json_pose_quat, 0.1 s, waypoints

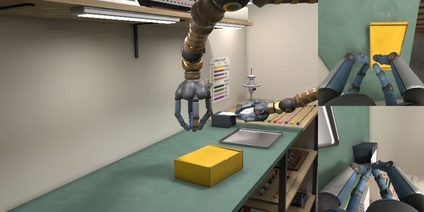R 1055 -293 76, 91 33 -24, 40 -61 69, 2, tips 0 -9 179, 13 1 177, 1 13 179, -11 2 179. L 728 389 174, 0 0 -100, -58 -81 0, 22, tips 0 21 179, 21 -1 179, 0 -21 179, -21 0 178. Base. Camera -189 1281 472, 77 -61 -17, -63 -78 -3
{"right": {"position": [1.055, -0.293, 0.076], "rotation": [0.135, 0.665, 0.422, 0.601], "gripper": 0.002, "thumb": [0.000, -0.009, 0.179], "index": [0.013, 0.001, 0.177], "middle": [0.001, 0.013, 0.179], "ring": [-0.011, 0.002, 0.179]}, "left": {"position": [0.728, 0.389, 0.174], "rotation": [0.001, 0.952, -0.306, -0.001], "gripper": 0.022, "thumb": [0.000, 0.021, 0.179], "index": [0.021, -0.001, 0.179], "middle": [0.000, -0.021, 0.179], "ring": [-0.021, 0.000, 0.178]}, "base": [0.000, 0.000, 0.000]}

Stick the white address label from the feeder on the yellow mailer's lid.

{"right": {"position": [1.032, -0.294, 0.077], "rotation": [0.133, 0.667, 0.423, 0.599], "gripper": 0.000, "thumb": [0.000, 0.000, 0.173], "index": [0.003, 0.000, 0.172], "middle": [0.000, 0.001, 0.172], "ring": [0.002, 0.000, 0.171]}, "left": {"position": [0.727, 0.389, 0.175], "rotation": [0.000, 0.952, -0.306, -0.001], "thumb": [0.000, 0.020, 0.178], "index": [0.022, -0.001, 0.180], "middle": [0.000, -0.022, 0.179], "ring": [-0.022, 0.000, 0.178]}}
